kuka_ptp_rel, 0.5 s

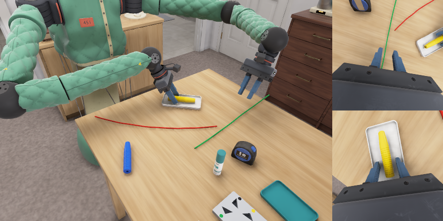R joints 76 24 -87 117 55 -72 46, 656 157 23, 33 38 -86, 76 -65 0, 44. L joints 81 54 -76 87 106 -75 -50, 882 322 117, 8 -50 -86, -99 -17 0, 29. Torso joints 540. Camera 1307 -291 589, -66 41 -63, 52 85 0

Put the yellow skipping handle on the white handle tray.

R: PTP_REL {A1 1.73, A2 -0.11, A3 1.74, A4 0.67, A5 2.60, A6 -1.78, A7 -0.07}
